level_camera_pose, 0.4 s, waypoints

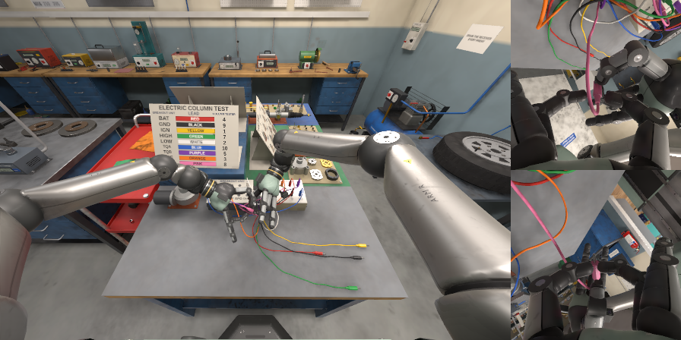R -8 524 321, -49 51 -70, 50 -50 -71, 4, tips 0 -12 128, 23 88 141, 0 9 130, -23 86 142. L -16 510 321, 82 54 -18, 49 -51 71, 23, tips 0 21 129, 23 -103 129, 0 -19 131, -23 -103 129. Base. Head 0 44. Camera 688, 0 70 72, 100 0 0
R498631330451551430550450429004t500500500i500500500m500500500r500500500 L496628330582554482549449571023t500500500i500500500m500500500r500500500 B500500500 E500500

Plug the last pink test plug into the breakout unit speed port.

R498631330451551430550450429000t500516489i500502499m500474480 L496628330582554483548449571023t500501500 E499500
